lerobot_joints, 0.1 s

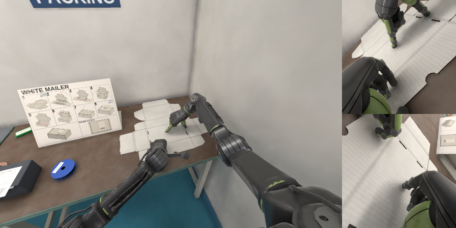R joints 53 18 -16 47 60 -87 -93, 608 -227 862, 20 -2 -98, 2 100 -1, 74, tips 15 -13 123, 15 107 123, 6 44 74, -10 40 66, -22 39 60. L joints 35 0 -62 91 -4 -77 52, 475 -111 851, 17 -6 -98, -95 24 -18, 22, tips 17 -21 107, 17 -73 108, 6 -44 74, -10 -40 66, -21 -39 60. Torso joints 449. Base. Head -18 40. Camera 97 -28 1429, 73 -24 -64, -31 -95 0
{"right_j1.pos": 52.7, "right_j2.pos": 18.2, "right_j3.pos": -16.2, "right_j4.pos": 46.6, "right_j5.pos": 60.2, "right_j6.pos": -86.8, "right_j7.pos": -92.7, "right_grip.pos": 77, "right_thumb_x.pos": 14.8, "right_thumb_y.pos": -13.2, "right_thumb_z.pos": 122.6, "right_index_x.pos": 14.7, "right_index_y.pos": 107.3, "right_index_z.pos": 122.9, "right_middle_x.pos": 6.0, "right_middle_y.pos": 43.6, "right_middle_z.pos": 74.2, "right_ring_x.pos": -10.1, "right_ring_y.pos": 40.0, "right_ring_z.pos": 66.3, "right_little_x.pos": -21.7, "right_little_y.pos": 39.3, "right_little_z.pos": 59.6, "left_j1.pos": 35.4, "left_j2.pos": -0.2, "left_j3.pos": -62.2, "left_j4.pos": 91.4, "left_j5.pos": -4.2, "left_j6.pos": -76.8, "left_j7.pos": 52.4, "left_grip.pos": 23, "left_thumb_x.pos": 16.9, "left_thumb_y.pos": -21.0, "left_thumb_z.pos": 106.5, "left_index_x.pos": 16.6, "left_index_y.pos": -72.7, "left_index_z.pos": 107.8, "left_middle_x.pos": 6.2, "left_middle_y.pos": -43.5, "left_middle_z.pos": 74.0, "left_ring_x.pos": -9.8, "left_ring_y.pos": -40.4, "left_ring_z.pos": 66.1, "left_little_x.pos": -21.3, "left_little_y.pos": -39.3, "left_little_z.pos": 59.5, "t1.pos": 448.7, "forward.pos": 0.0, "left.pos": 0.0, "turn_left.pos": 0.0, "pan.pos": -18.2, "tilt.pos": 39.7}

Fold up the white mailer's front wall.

{"right_j1.pos": 52.6, "right_j2.pos": 17.4, "right_j3.pos": -18.3, "right_j4.pos": 44.8, "right_j5.pos": 57.4, "right_j6.pos": -85.3, "right_j7.pos": -92.5, "right_grip.pos": 61, "right_thumb_x.pos": 14.9, "right_thumb_y.pos": -6.8, "right_thumb_z.pos": 124.6, "right_index_x.pos": 19.5, "right_index_y.pos": 92.9, "right_index_z.pos": 127.9, "right_middle_x.pos": 6.0, "right_middle_y.pos": 43.6, "right_middle_z.pos": 74.1, "right_ring_x.pos": -10.3, "right_ring_y.pos": 40.0, "right_ring_z.pos": 66.5, "right_little_x.pos": -21.5, "right_little_y.pos": 39.4, "right_little_z.pos": 59.6, "left_j1.pos": 35.9, "left_j2.pos": -0.4, "left_j3.pos": -61.7, "left_j4.pos": 90.2, "left_j5.pos": -3.8, "left_j6.pos": -76.0, "left_j7.pos": 52.0, "left_grip.pos": 23, "left_thumb_x.pos": 17.1, "left_thumb_y.pos": -21.0, "left_thumb_z.pos": 107.1, "left_index_x.pos": 16.6, "left_index_y.pos": -72.8, "left_index_z.pos": 107.9, "left_middle_x.pos": 6.2, "left_middle_y.pos": -43.5, "left_middle_z.pos": 74.1, "left_ring_x.pos": -9.8, "left_ring_y.pos": -40.4, "left_ring_z.pos": 66.2, "left_little_x.pos": -21.0, "left_little_y.pos": -39.4, "left_little_z.pos": 59.6, "t1.pos": 448.1, "forward.pos": 0.0, "left.pos": -0.1, "turn_left.pos": 0.0, "pan.pos": -18.2, "tilt.pos": 39.7}
